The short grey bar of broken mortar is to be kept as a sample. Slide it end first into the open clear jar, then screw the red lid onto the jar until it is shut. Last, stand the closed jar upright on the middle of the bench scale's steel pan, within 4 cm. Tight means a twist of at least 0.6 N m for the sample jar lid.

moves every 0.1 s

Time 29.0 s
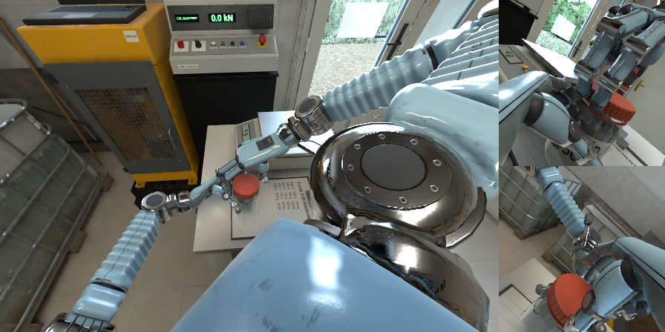C549 R500607326497600499405497470096t516532629i526644628m507645628r490563564l478561557e586514318 L498624326584534458452509413079t516460628i524364629m506366628r488368623l472366607e435596241

R500498500500454500500r500498505l501499504
R499499500500453500500r500499504l501500502
R498501501497453501500r500500503l501500502
R498503502494453502500r500501502e440516538
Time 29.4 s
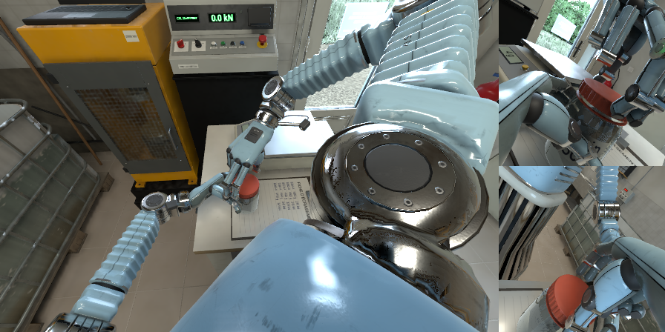C549 R500607327497600495447494415095t516533627i526645628m507645628r491562569l479560562e566517336 L498624326584534458452509412079t516460628i524364629m506366628r488368623l472366607e435596241

R498506502492453502500r500501502l501500501
R498508501491454501500i500501500r500501502
R497507500493462500500t500502501i500499500m500499500r500501500l501500499
R497505499495473498500t500502500m500498500r500501501l501500500
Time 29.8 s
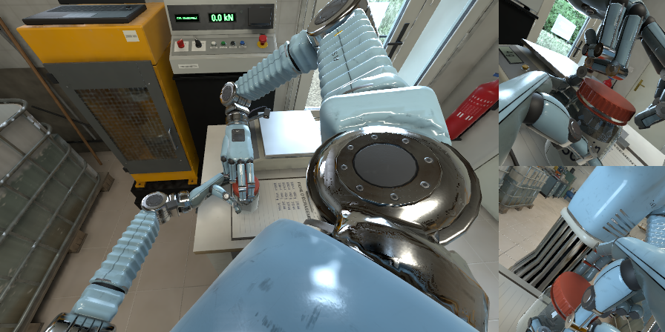C549 R499609327502598482510482402096t517533627i526645628m507645628r491563571l479560563e541526347 L498624326584534458453509412079t516460628i524364629m506366628r488369623l472366607e436596241

R499503499498486499500i500500499m500499500r499500500
R500503498499495500500t499504500i500499500m500498500r499500497l501500497 L502496500
R500502498t499499500i500501500m500500499r500500501l501500500
Rt499502500i500498500m500498500r500500501l501500500
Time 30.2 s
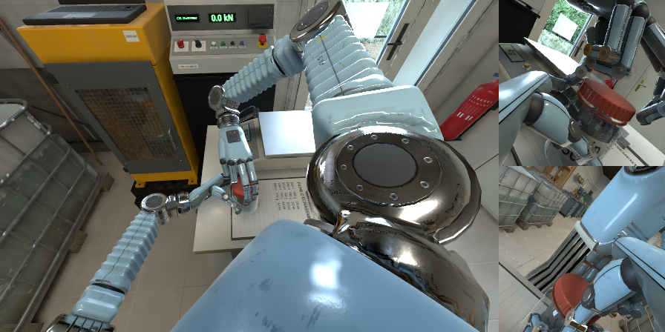C549 R499609327505598481522480404093t518534627i526644628m507643627r491563570l479560561e535528348 L498625326584534458453508412079t516460628i524364629m506366628r488369623l472366607e435596241

Rt498505501i500496500m500495500l501500502
Rt498505500
Rt498505501i500495500m500495500
Rt499505501i500496500m500501500
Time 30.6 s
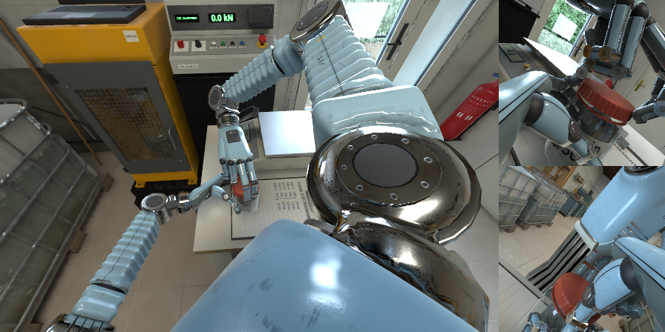C549 R499609327505598481522480404085t517538627i526639628m507639627r491563571l480560563e535528348 L498624326584534458453509412079t516460628i524364629m506366628r488369623l472366607e436596241

Rt499505500i500496499m500501500
Ri500500499
Rt499500500m500499500
Rt500504501i499493502m500494501r500500498l500500498
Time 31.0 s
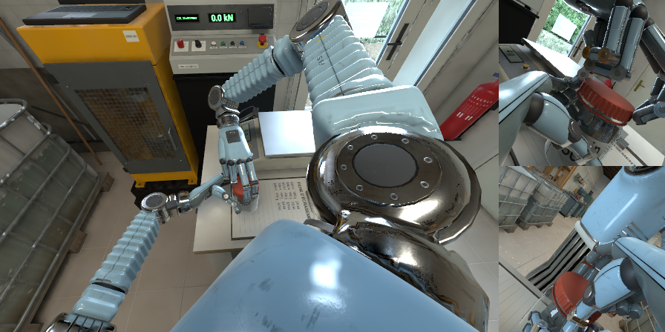C549 R499609327505598481522480405081t516541627i526638627m507640627r491563571l480560563e535528348 L498624326584534458453509412079t515460628i524364629m506366628r488369623l472366607e436596241

Rt500512501i499487502m500488500r500500496l501500496
Rt500519502i499484502m500486500
R499502498500501500500t500518501r500500496l501500496
R500502498500508499500t500518500i499483500m500485499r499500496l501500497e505497499
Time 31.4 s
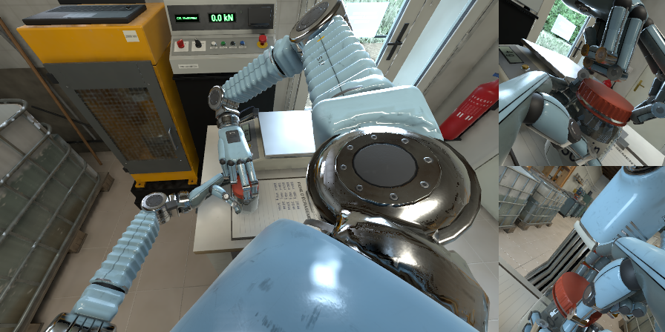C549 R499609327505598480520480404074t516546629i526636628m507637627r491562566l480561558e535528348 L498624326584534458452509413079t515460628i524364629m506366628r488369623l472366607e436596241

R501502499500516499500r499500496l501500497
R501502499500519500500r499500496l501500497
R502502499500520500500r500500496l500500497e529502495
R501502498500520500500
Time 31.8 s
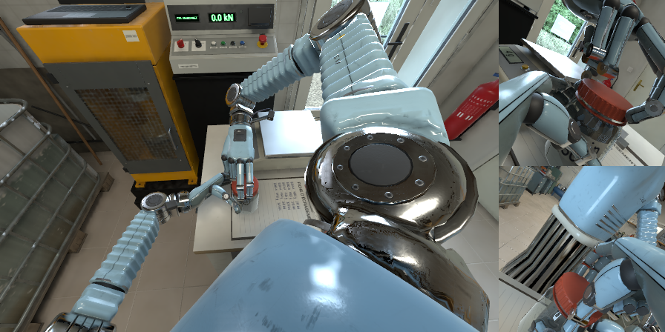C549 R500609327500598480493480402075t516545629i526636627m507637627r491562562l479561554e544527346 L498624326584534458452509413079t514460628i524364629m506366628r488369623l472366607e436596241

R501501498500520500500i498483501r500501497l500501497
R501501498500520500500
R501502498500520500500
R501502498500520500500r499502498l500501498
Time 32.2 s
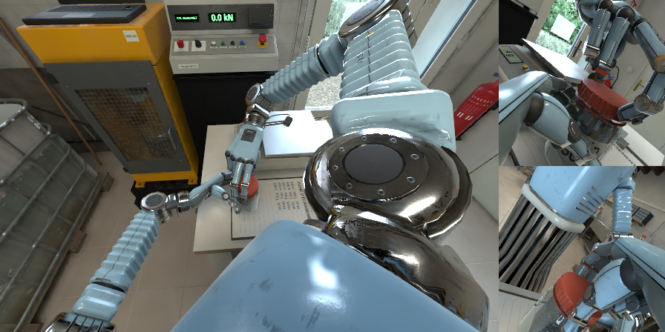C549 R500609327495598480468480407075t516545628i526636628m507637627r491562559l478562552e555525343 L498624326584534458452509413079t514460628i524364629m506366628r488369623l472366607e436596241

R501502498500520500500e528500488
R500502498500517501500e529504487
R501501498500514501500e523505489
R500501498499512500500e522508489
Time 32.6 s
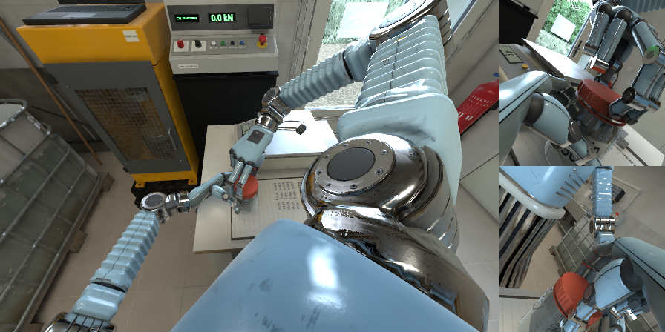C549 R500609327490598482445480419075t516545628i526636628m507637627r490564558l478563551e567525337 L498624326584534458452509413079t515460628i524364629m506366628r488369623l472366607e436596241

R499502498499512500500e522508488
R500502498500511500500e520506488
R500501498500511500500e517505489
R499502498500511500500e518506488
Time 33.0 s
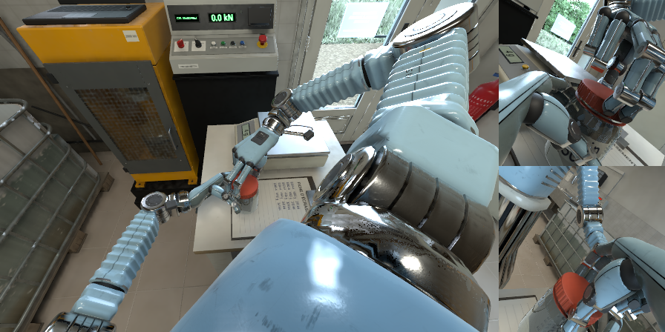C549 R500610326488598484432480429075t516545628i526636628m507637627r490564558l478563551e575528332 L498624326584534458452509413079t515460628i524364629m506366628r488369623l472366607e436596241

R499502499500512501500t502517500r500501500e517507488
R499502498500513501500
R499502498500513500500
R499501498499514500500
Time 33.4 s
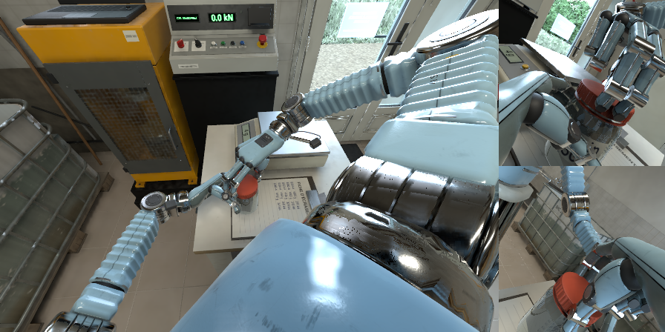C549 R500610326486598487421481442075t516545628i527636628m507637627r490564558l478563550e582528327 L498624326584534457452509413079t514460628i524364629m506366628r488369623l472366607e436596242

R498501499500515500500
R498502499500516500500e520508482
R498502499500516501500e523513479
R499501499500517501500e523514477
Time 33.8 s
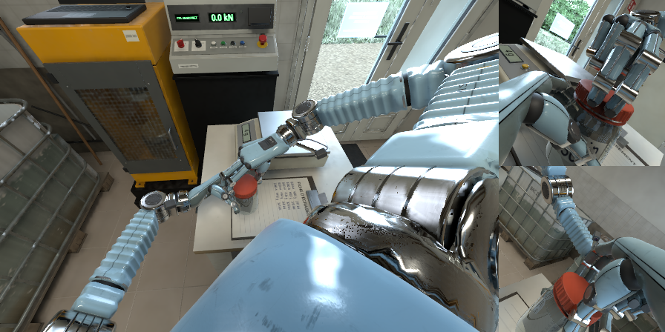C549 R500610326484598489411481458075t515545628i527635628m508637628r490564558l478563550e590531319 L497624326583534457451509413078t513460628i524364629m506366628r488369623l472366607e436595242

R499501499500517500500
R499501499500513501500t505518500l501500500e515508483
R499501500500508501500 Lt505485501i499517500r500505501
R498502500500506501500
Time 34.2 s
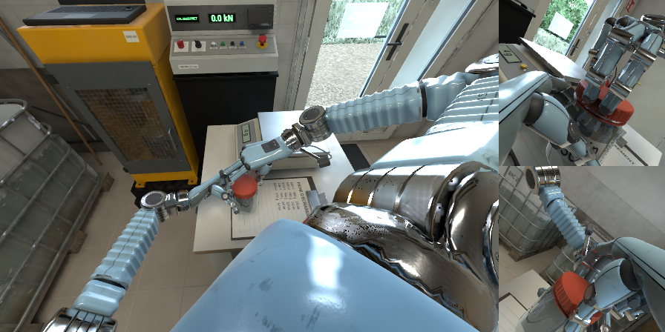C549 R500610326483598492406481471075t514544628i528635628m508637628r491564558l478563551e595533313 L497624326583534456450509414078t513461628i524365629m506366628r488369623l472366607e436595243

R498502500500506501500e506506493
R499501500500506501500
R499501500500506501500
Rt506518501i496483501
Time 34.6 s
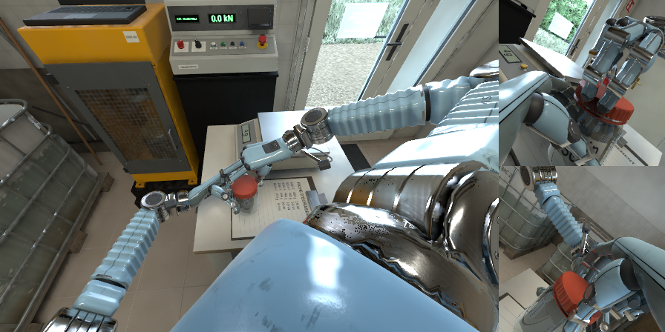C549 R500610326482598493405481475075t515544628i528635628m507637628r491565558l478563551e597534312 L497624326583534456450509414078t514461628i524365629m506367628r488370624l472366607e436595243

hold
hold
hold
R499501499499502501500e503508496 L501499500500498500500t503491501i500510500m500504500r500502500
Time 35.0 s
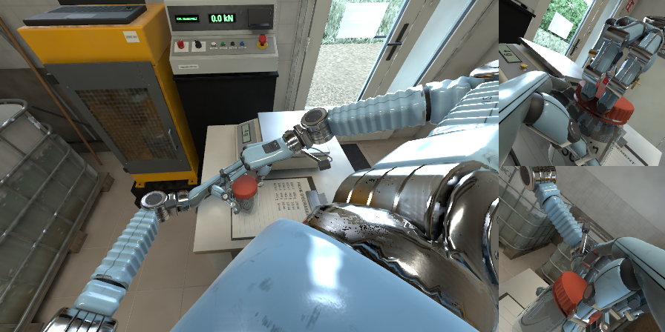C549 R500610326482598493405481475075t516545629i528635628m507637628r491565558l478563551e597534312 L497624325583534456450509414078t514461628i524365629m506367628r488371624l472366607e436595243

R500499500499501501500e504509495 L499499500500499500500t501498500i500502500m500501500r500501500
R499491500500504500500e507505490 L495497504t500501502i500498500m500498500r500498500l500498500
R498480501500508500500e512499483 L490496508500495501500t500503500i500496500m500496500r500495500l500496500
R502466504500511501500e516498474 L484496507500489501500t500508500i500490500m500488500r500487500l500490500
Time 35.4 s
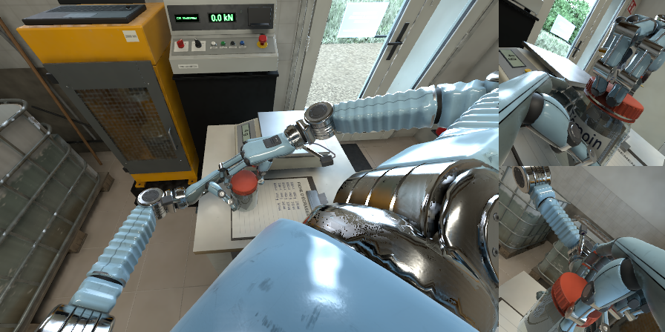C549 R500606326483598493404481479074t520545629i526636628m506636628r491565558l478563551e599535308 L495622327584534457451509413081t514462629i524363629m506365629r488369624l472364607e435594244

R508458510500513501500e519499467 L480494506500483500500t501515497i500483499m500482499r500481499l500481497
R515459521500515500500e517507467 L479492505500480500500t502512498m501484499r500484499l500485498
R521467532500516500500e513514471 L479492505500479500500t502508499r501489499
R525480541500517501500t499517500i498484500e510522479 L481492506500481500500t501504499r501493499l500499499
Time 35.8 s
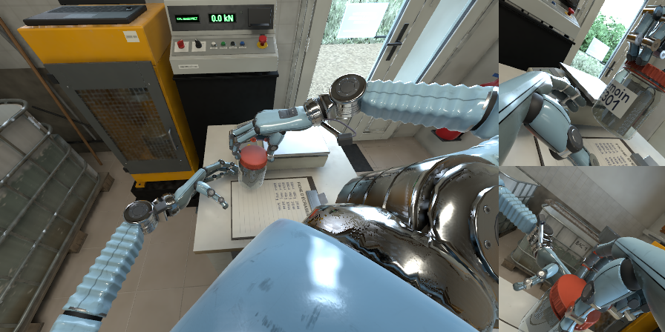C549 R508588338481598498402481503071t521546629i525633628m506634627r491565558l478563551e607537294 L486619332593535485481509402108t516476627i524346628m507346628r489348623l472346605e429599231

R527490544499517501500e505528484 L484492505500483500500i501499499
R528496545500516500500e501531490 L488494503500487500500l500498498
R527498545500516500500e498530495 L492496502500492499500t501500500
R527499546500516500500e495526501
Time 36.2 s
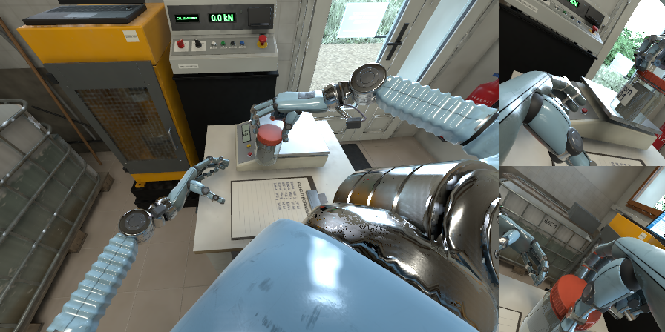C549 R520587358480598501406481528071t519546629i525633628m506634627r491565558l478563551e607550289 L481616335594534501498509400108t516477626i525346627m507345628r489345623l473347606e425600224

R527499546501516500500t499517500i499485500m500488500e496515503 L499499500500499500500
R527499546501517499500
R527498545501517499500
R527498545501516500500
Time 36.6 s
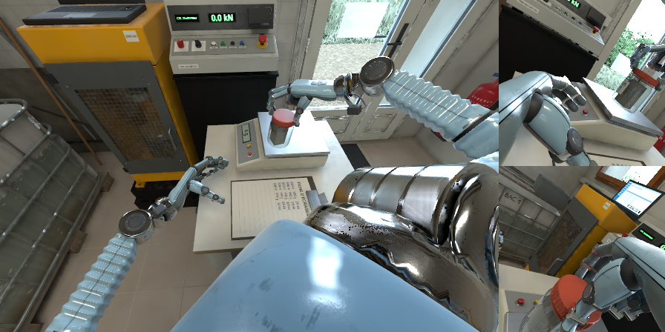C549 R533587378482598506415481550071t518546629i525634628m506635628r491565558l478563551e606553292 L481616335594535501498509400108t516477626i525346627m507345628r489345623l473347606e425600223

R526499545501515500500e496494513
R524503541501513499500
R521507536501511499500t499517500m501487500
R515509526501507500500
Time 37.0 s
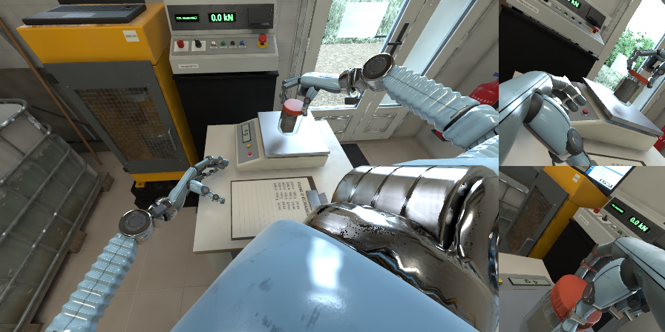C549 R543590395483598509426481564071t517546629i525633628m506635628r491565558l478563551e603552298 L481616335594535501498509400108t516477626i525346627m507345628r489345623l473347606e424600223

R509509516
R504505508
hold
hold
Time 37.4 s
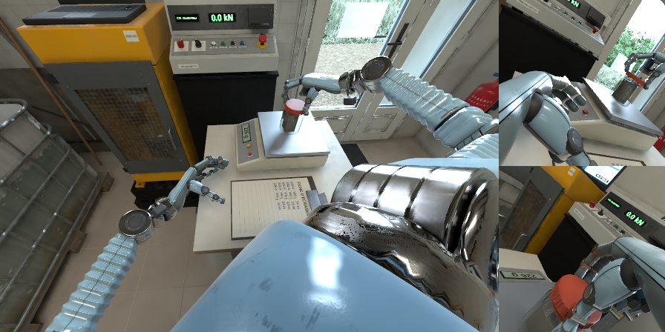C549 R545592398483598510426481565071t517546629i525634628m507635628r491565558l478563551e602555300 L481616335594535501498509400108t516477626i525346627m507345628r489345623l473347606e425600223

hold
R499500500501500499500
R497499499502500496500
R495499498502500494500
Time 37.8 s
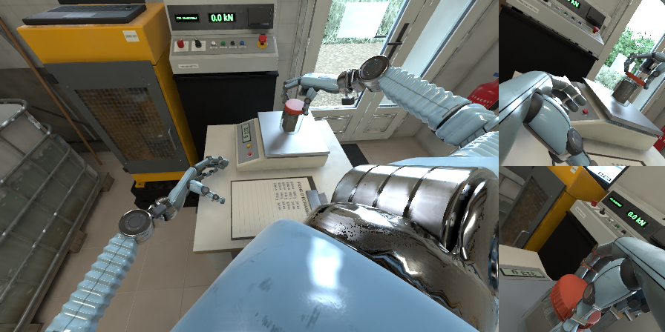C549 R544592398488599511426483565071t517546629i525634628m507635628r491565558l478563551e602553300 L481616335594535501498509400108t516477626i525346627m507345628r489345623l473347606e424600223

R496500498502500495500
R498501499501500498500
R500502499
R500503499
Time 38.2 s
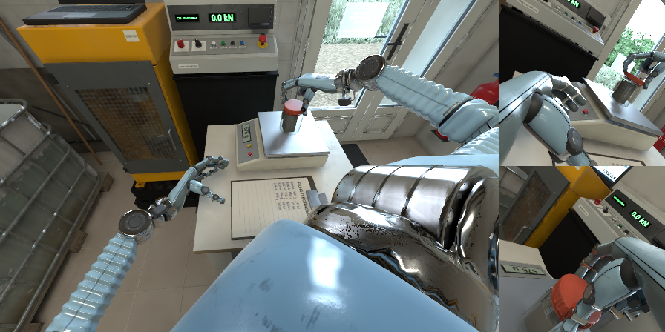C549 R544592398491599512425485565071t517546629i525634628m507635628r491565558l478563551e602551301 L481616335594535501498509400108t516477626i525346627m507345628r489345623l473347606e425600224

R500499500
hold
hold
R500499499
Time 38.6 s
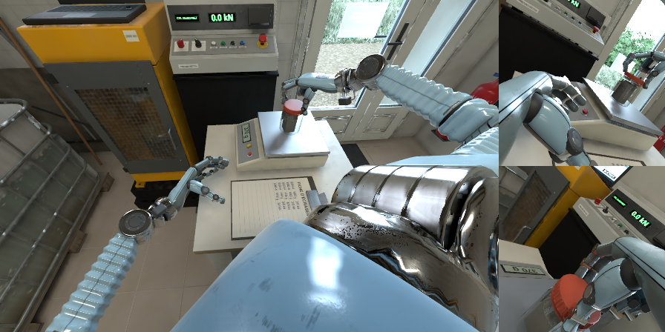C549 R544592398491599512425485565071t517546629i525634628m507635628r491565558l478563551e602551301 L481616335594535501498509400108t516477626i525346627m507345628r489345623l473347606e425600223

hold
hold
R500500499t500515500i499486500m500488499
Rt500507500i500494500m500494500
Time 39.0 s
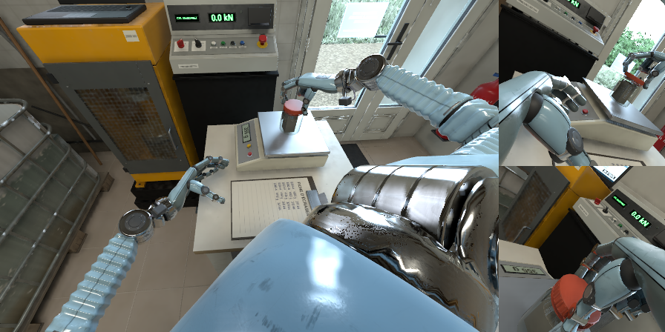C549 R544592398491599512425485565071t517546629i525634628m507635628r491565558l478563551e602551301 L481616335594535501498509400108t516477626i525346627m507345628r489345623l473347606e425600223

Rt500499500i500501500m500501500
Rt500498500i500503500m500502500
R500500500t500496500i499504500m500504500
Rt500491499i500508500m500507500r500500502l500500502
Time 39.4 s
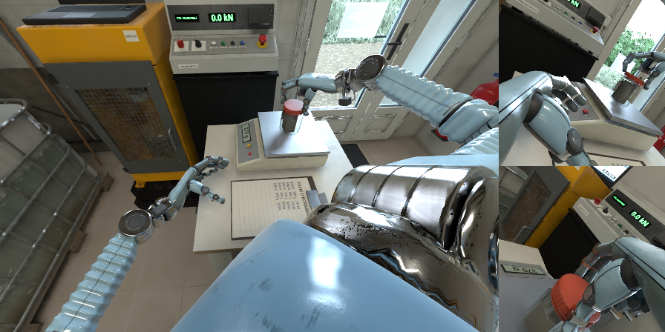C549 R544592398491599512425485565080t516542628i525638628m507639628r491565558l478563551e602551301 L481616335594535501498509400108t516477626i525346627m507345628r489345623l473347605e425600223

Rt500489498i500508499m500508499r500498509l501498507
Rt500493498i500505499r500500506l501499505
R500499499t500497500i500504500m500504500r500500504l501499506
R501493499t500492501i500511500m500510500r500500503l500501503
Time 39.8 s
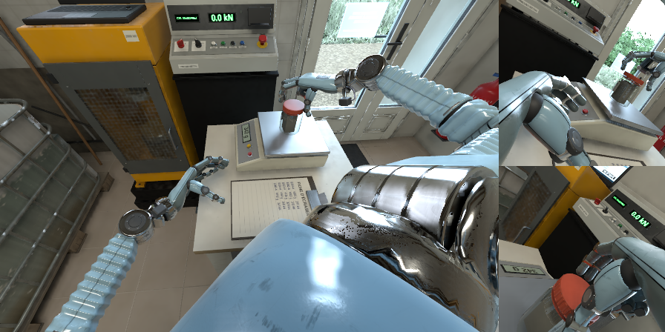C549 R544592398491599512425485565097t516534627i525647628m507647628r491564565l479561558e602551300 L481616335594535501498509400108t516477626i525346627m507345628r489345623l473347605e425600223

R502483498t500490500l501500502
R506473493t500489498r500500503l501500502
R513465488r500500503l501500502e507495487
R519462483t500497499e507502484
